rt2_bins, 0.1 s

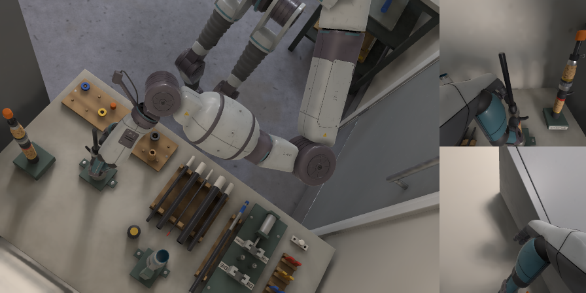R 586 -192 1483, 54 72 -43, 84 -48 25, 119, tips 21 -14 152, 30 130 154, 6 130 155. L 715 38 945, 20 -35 -91, -90 -43 -3, 20, tips 24 -30 133, 25 -87 135, 9 -54 92. Camera 930 294 1957, -41 -4 -91, -62 74 25

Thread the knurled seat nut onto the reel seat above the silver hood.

0 128 128 128 128 128 128 0 128 128 128 128 128 128 128 128 128 118 138 127 126 128 133 212 128 128 128 128 128 128 128 128 128
